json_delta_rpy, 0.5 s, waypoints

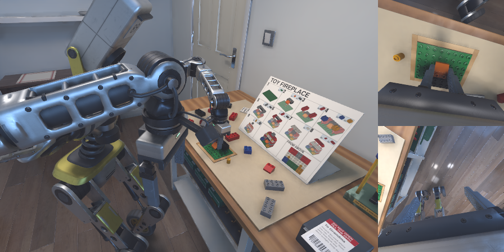R 402 -233 284, 0 0 -100, 0 -100 0, 110. L 407 239 39, 1 0 -100, -73 68 -1, 31. Base. Camera 545 -501 588, -29 80 -52, 94 35 1

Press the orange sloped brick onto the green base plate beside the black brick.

{"right": {"position": {"x": 0.0, "y": 0.4, "z": 0.1}}, "left": {"position": {"x": -0.7, "y": -0.4, "z": -4.4}, "rotation": {"roll": 0.3, "pitch": 0.1, "yaw": 0.1}, "grip": 0.41}, "base": {"forward": -0.1, "left": 0.1, "turn_left": 0.0}}
